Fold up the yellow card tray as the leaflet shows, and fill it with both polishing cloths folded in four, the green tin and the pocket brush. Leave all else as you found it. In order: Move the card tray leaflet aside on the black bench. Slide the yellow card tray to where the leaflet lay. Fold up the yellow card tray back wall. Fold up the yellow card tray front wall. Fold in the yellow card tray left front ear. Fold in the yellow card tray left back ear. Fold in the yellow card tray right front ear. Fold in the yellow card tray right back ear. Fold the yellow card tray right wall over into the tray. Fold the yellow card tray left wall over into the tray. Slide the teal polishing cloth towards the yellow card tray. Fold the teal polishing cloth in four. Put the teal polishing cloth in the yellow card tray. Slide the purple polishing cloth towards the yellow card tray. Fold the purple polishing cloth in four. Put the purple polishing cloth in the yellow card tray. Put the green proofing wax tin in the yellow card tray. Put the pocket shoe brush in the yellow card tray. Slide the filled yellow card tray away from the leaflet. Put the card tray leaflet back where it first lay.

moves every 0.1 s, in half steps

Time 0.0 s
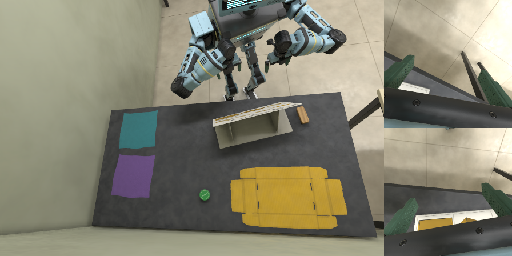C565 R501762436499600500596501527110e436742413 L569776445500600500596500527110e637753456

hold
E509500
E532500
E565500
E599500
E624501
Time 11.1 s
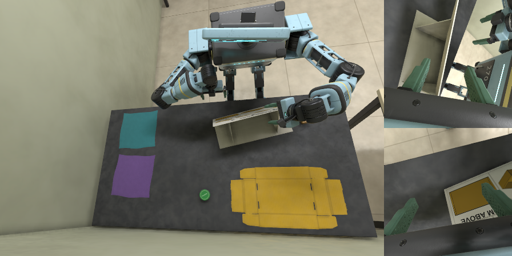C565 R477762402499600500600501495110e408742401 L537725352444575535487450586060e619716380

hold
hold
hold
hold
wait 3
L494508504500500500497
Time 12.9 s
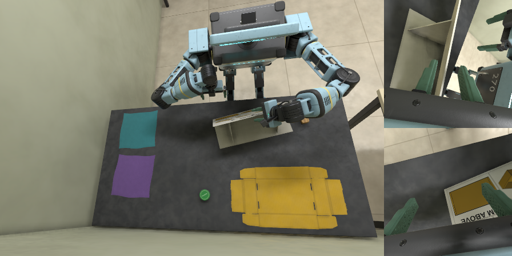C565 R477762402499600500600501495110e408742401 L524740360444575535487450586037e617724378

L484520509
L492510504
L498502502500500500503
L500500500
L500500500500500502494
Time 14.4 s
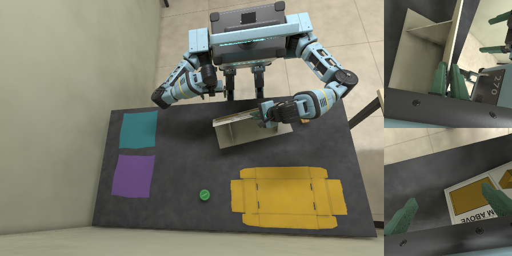C565 R477762402499600500600501495110e408742401 L521744361444575535487450586003e616726377

hold
L500500500500500500497
hold
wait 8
L498496500
hold
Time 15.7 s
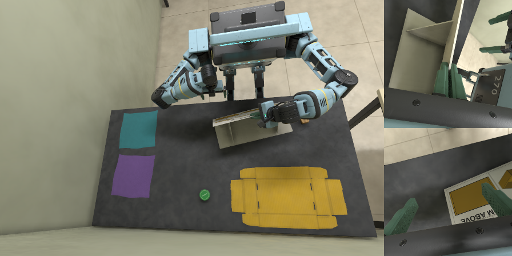C565 R477762402499600500600501495110e408742401 L521744361444575535487450586003e616726377

L500494500
L502494502
L500492500
L500492500
hold
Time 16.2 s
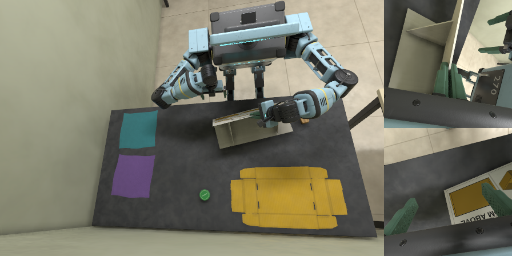C565 R477762402499600500600501495110e408742401 L521743361444575535487450586003e616725377

hold
hold
L500484500
L500466502
L500448502
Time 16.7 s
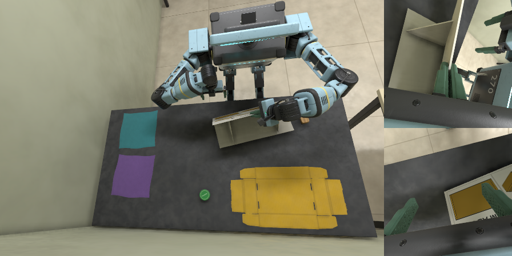C565 R477762402499600500600501495110e408742401 L521738361445575535487450586003e615723377

L502436502
L512434499502496502500e500462508
L526440497502492502500
L546460496500486502500
L560480495500480502500
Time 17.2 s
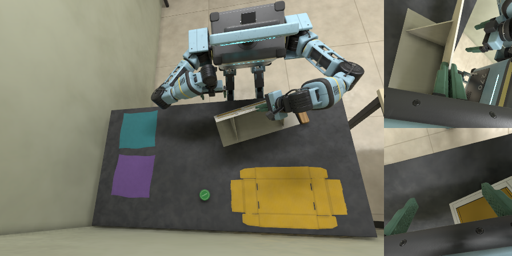C565 R477762402499600500600501495110e408742401 L528724360441575531480450584003e618715380

L568492494500478500500
L568498494502480500500
L568498492502478500500
L568500492502478500500
L568498492502478500500
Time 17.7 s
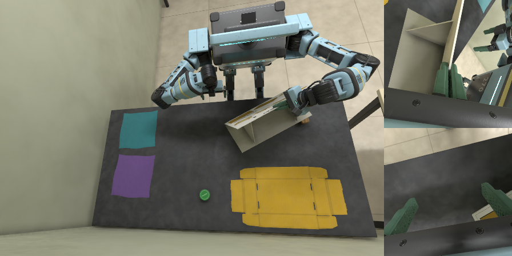C565 R477762402499600500600501495110e408742401 L545724359437575519465450579003e636717388

L568498494502478500500
L570498494502478500500e554504543
L570498494500478500500e550504543
L568500492500478500500e546506544
L568500492502478500500e544508546
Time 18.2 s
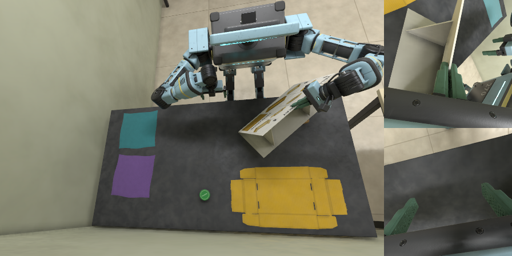C565 R477762402499600500600501495110e408742401 L565724357434575504447450569003e650719400

L570498492502478502500
L570496494500478502500
L570498496500478500500
L570500498502478500500
L570500498502478500500
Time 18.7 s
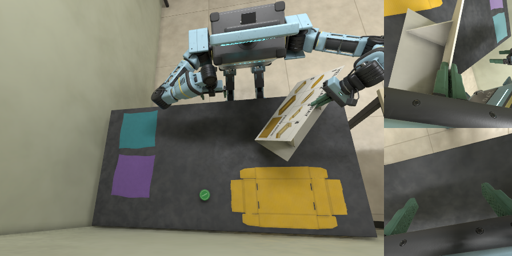C565 R477762402499600500600501495110e408742401 L584724355435575490434450556003e660722411

L570500500502478502500
L568498500500478502500
L568498502500478500500
L570498502502480500500
L570498502502478502500
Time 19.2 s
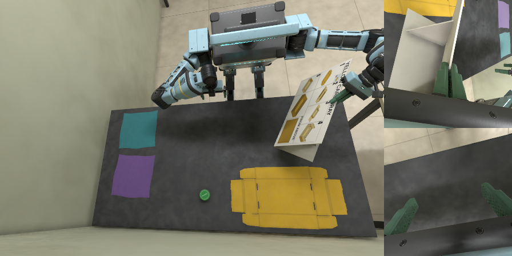C565 R477762402499600500600501495110e408742401 L603724355438575477424450542003e666725423

L570500502500478502500
L570500504500478502500
L570498502502478500500
L570498502502478500500
L570498502500478502500
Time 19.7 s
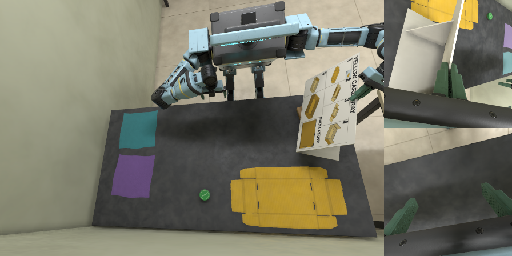C565 R477762402499600500600501495110e408742401 L622724356444575465417450525003e670728433

L572500502500478502500
L570500504500478502500
L568502504500478500500
L564512503500480500500
L554526501500484502500
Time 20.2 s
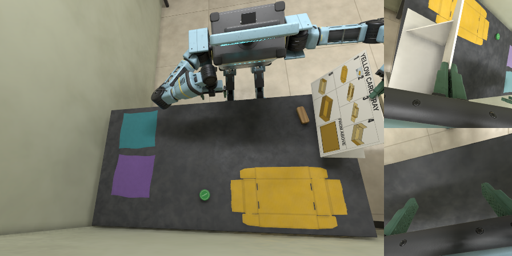C565 R477762402499600500600501495110e409742401 L640726356453575454414450508003e673730442

L530534500500490502500
L510532501
L500518502
hold
hold
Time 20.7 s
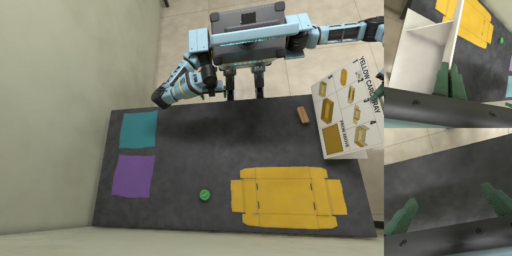C565 R477762402499600500600501495110e409742401 L642732356454575453413450506003e673732447

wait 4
L498498502500500502500
hold
hold
L500498500
L500500500
L500512500
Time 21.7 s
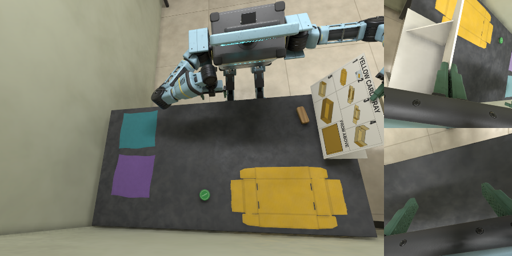C565 R477762402499600500600501495110e409742401 L642732356453575453414450506003e673732447

L500524500
L500528500
L500528502
L500528502
L500528502
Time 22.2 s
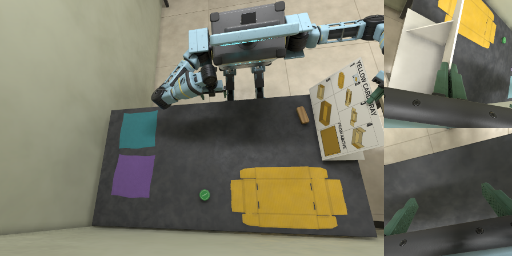C565 R477762402499600500600501495110e409742401 L642739357453575453414450506003e674733451

L500522500
L500514500
L500508500
L500508502
L500506500
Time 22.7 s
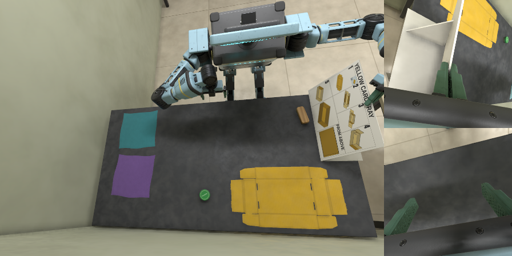C565 R477762402499600500600501495110e409742401 L642743357453575453414450506003e674734453

hold
L500500500
hold
hold
L498500500500500500533
hold
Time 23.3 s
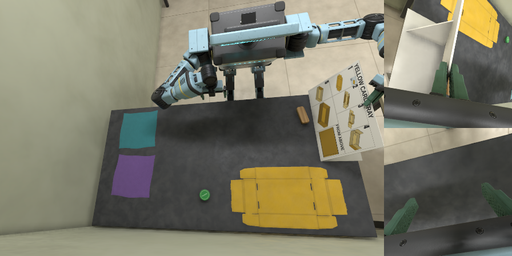C565 R477762402499600500600501495110e409742401 L642744357453575453414450506007e674734453

L500500500
hold
hold
hold
L502496504
L507488510
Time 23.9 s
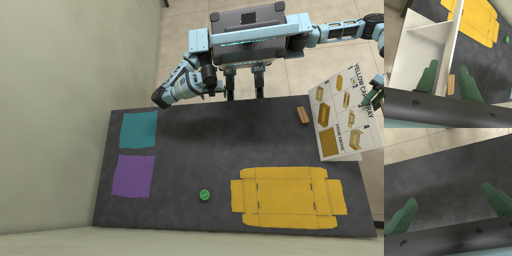C565 R477762402499600500600501495110e409742401 L642744357453575453414450506036e674734453

L515476515
L519468521
L523462523
L525462525
L523462525
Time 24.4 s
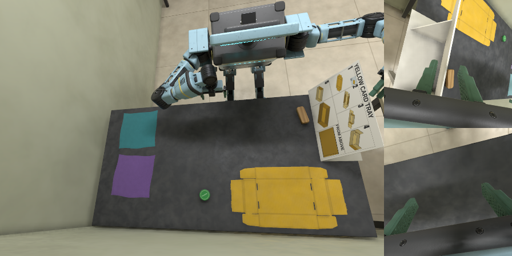C565 R477762402499600500600501495110e409742401 L648734363453575453414450506036e674733454

L523460525
L521464521
L517474517
L509484512
hold
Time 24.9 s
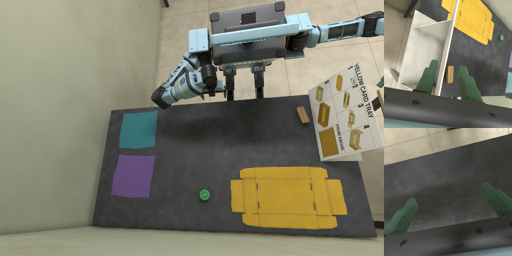C565 R477762402499600500600501495110e409742401 L653727367454575453414450506036e674733454

hold
hold
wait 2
B499497500
B498492500
L498498500 B496485499
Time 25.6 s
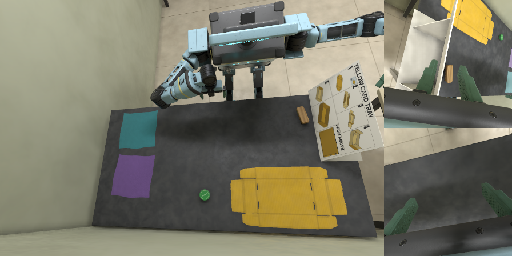C565 R475762403499600500600501495110e407742402 L651727368453575453414450506036e673733455

B495479499
B494475499
B494471499
B493468498
B492466498
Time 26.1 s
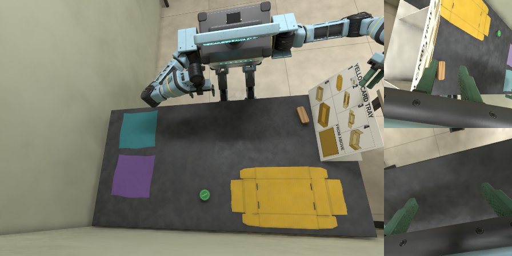C565 R460762407499600500600501494110e393742406 L635727371453575453414450506036e659733458

B492464499
B492464499
B492465498
B493467498
B494470499
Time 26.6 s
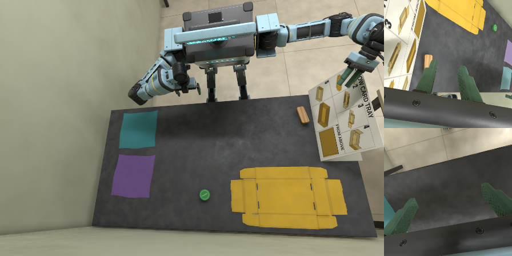C565 R441762413499600500600501494110e374742412 L616727376453575453414450507036e640733462

B494474499
B495479499
B496484499
B498490499
hold
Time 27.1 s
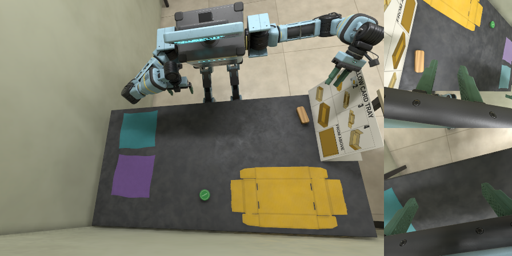C565 R431762416499600500600501493110e363742416 L606727378453575454414450507036e629733465

hold
hold
hold
hold
hold
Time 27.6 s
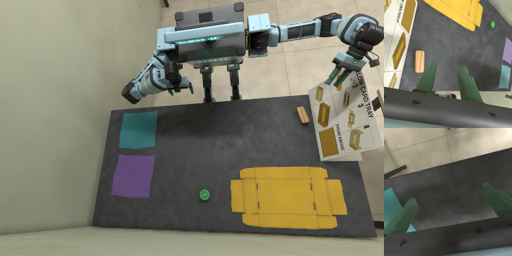C565 R432762415499600500600501493110e363742416 L607727378453575454414450507036e629733465

hold
E500501
E500516
E500543
E500568
E500576
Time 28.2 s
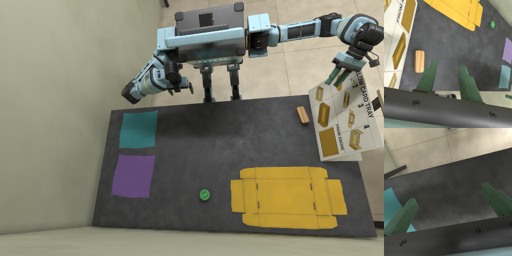C565 R432762415499600500600501493110e363742416 L607727378453575454414450507036e629733465

E500561
hold
hold
hold
hold
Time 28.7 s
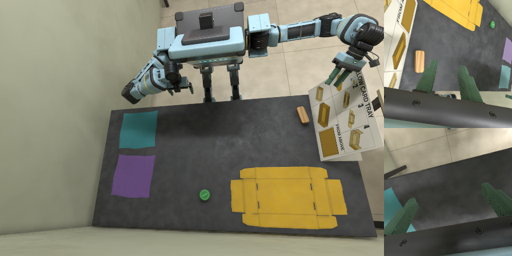C565 R432762415499600500600501493110e363742416 L607727378453575454414450507036e629733465

hold
hold
L498500498500500500504
L487506489500500498500
L474514476500500494508
L459522459497498490500
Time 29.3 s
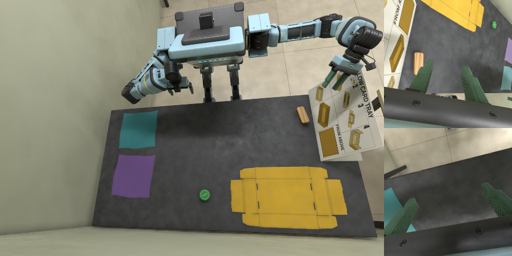C565 R432762416499600500600501493110e363742416 L603729375455576453412453507048e629733463

L446526448497498488508
L440528444497500488500
L440530444497500488508
L442530444497498488500
L440528444497498488508
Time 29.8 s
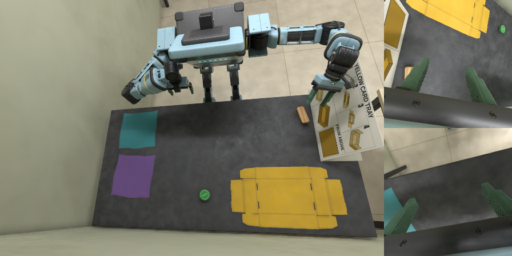C565 R432762415499600500600501493110e363742416 L587737360464579451407463507070e628732452

L442530444497498488500
L444532444497500488507
L446532442495500488500
L448536439495498488506e480498441
L452538437497498488500e476496440
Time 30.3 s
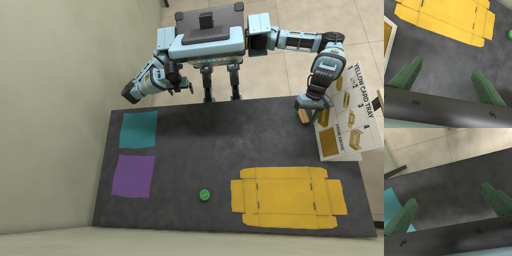C565 R432762415499600500600501493110e363742416 L572746344474581448404473507085e623732435

L456538437497498490506
L462542436497500490500
L465544434497500490504
L469548434497498490500
L471548434497498490503
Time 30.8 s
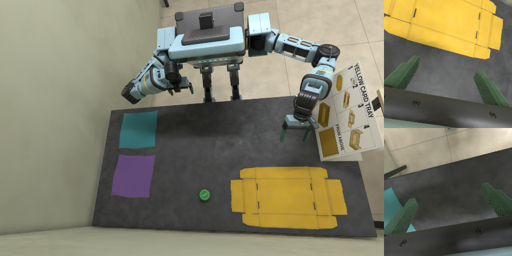C565 R432762415499600500600501493110e363742416 L563758326481582447402482507098e614733419

L475550434497500490500
L481550433497500490503
L485552433497498492500
L487552431495498492503
L487554431497500492500e451514457
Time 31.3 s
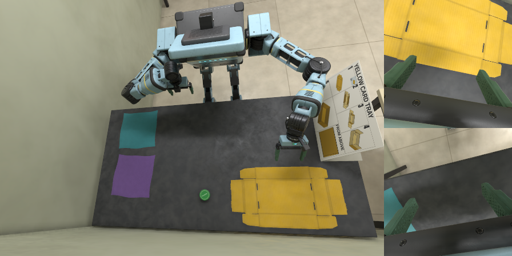C565 R432762415499600500600501493110e363742416 L557772308488583445401490507104e602738406

L487552433497500492500e447508456
L487552433497498492500
L489554433497498492505
L489554433497500492500
L490552435497500492500
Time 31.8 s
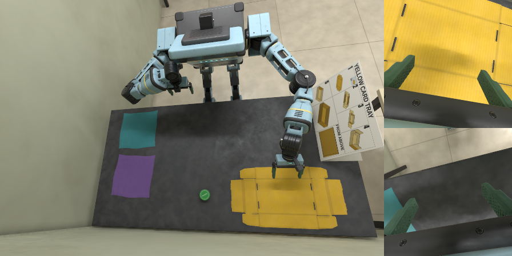C565 R432762415499600500600501493110e363742416 L554786289494583444400497507109e585742394

L490540447498498494500
L493530462498498496500
L499514480
hold
hold
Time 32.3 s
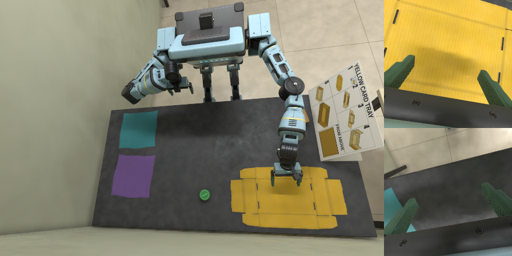C565 R432762415499600500600501493110e363742416 L553792282496582443400500506109e572744389

L500500500
hold
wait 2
L500502498
hold
hold
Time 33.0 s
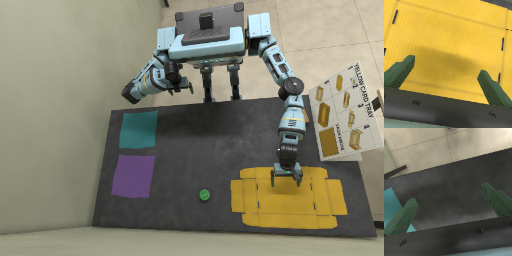C565 R432762415499600500600501493110e363742416 L552792282496582443400500506109e572744389

hold
L502504500
L502510500
L500518500
L500522500
L500524500
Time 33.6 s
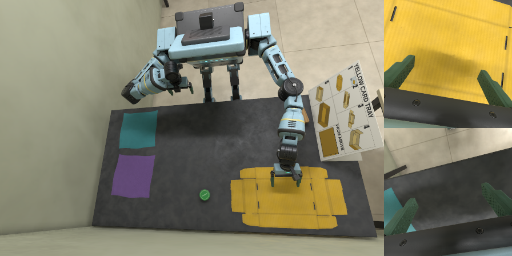C565 R432762415499600500600501493110e363742416 L553795282496582443400500506109e571746389

L500524500
L500520500
L500514500
hold
hold
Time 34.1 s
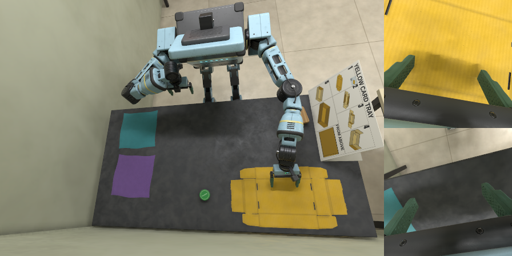C565 R432762415499600500600501493110e363742416 L552800282496582443400500506109e570748389

hold
L500504500
L500508500
hold
hold
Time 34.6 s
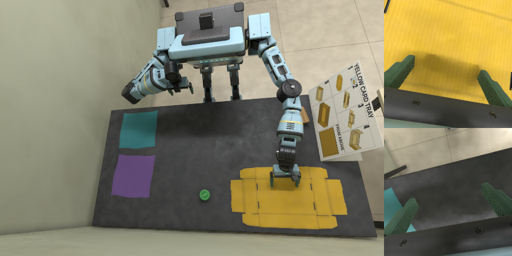C565 R432762415499600500600501493110e363742416 L552801282496582443400500506109e570748389

hold
hold
L500502500
L500506500
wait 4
L500502500
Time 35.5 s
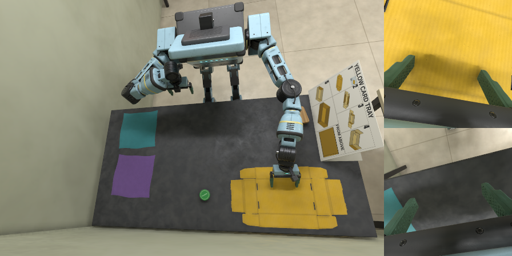C565 R432762415499600500600501493110e363742416 L552801282496582443400500506109e570749389

L500504500
L500504500
L500502500
hold
hold
L500504500
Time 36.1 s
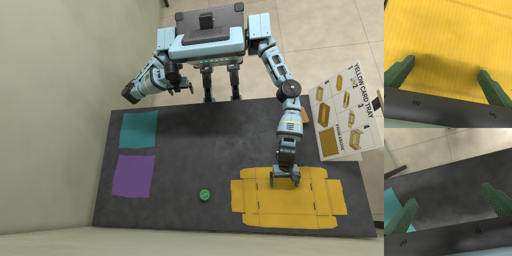C565 R432762415499600500600501493110e363742416 L552802282496582443400500506109e570749389

L500506500
hold
hold
hold
L500504500
L500506500
